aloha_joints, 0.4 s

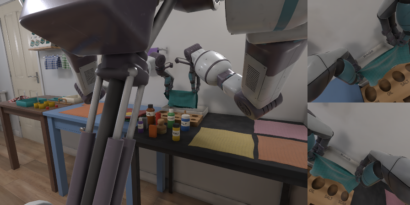R joints 73 4 -44 87 12 -94 44, 824 103 972, 0 -1 -100, 100 -1 0, 0, tips 22 51 152, 31 68 154, 6 64 153. L joints 64 39 -31 96 38 -79 25, 822 283 946, 0 -1 -100, -100 6 -1, 0, tips 21 -46 154, 31 -63 155, 6 -62 155. Torso joints 481. Base. Camera -241 -165 1120, 86 46 -21, 47 -88 -1
[1.113, 0.677, -0.536, 1.684, 0.655, -1.377, 0.443, 0.00, 0.021, -0.046, 0.154, 0.031, -0.063, 0.155, 0.006, -0.062, 0.155, 1.283, 0.065, -0.775, 1.513, 0.202, -1.647, 0.765, 0.00, 0.022, 0.051, 0.152, 0.031, 0.068, 0.154, 0.006, 0.064, 0.153, 0.481, 0.000, 0.000, 0.000]

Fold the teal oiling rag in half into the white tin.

[1.077, 0.677, -0.540, 1.679, 0.642, -1.344, 0.445, 0.00, 0.024, -0.070, 0.145, 0.029, -0.046, 0.148, 0.007, -0.053, 0.150, 1.259, 0.081, -0.802, 1.514, 0.205, -1.621, 0.788, 0.00, 0.025, 0.076, 0.141, 0.029, 0.050, 0.146, 0.006, 0.059, 0.150, 0.481, 0.000, 0.000, 0.000]
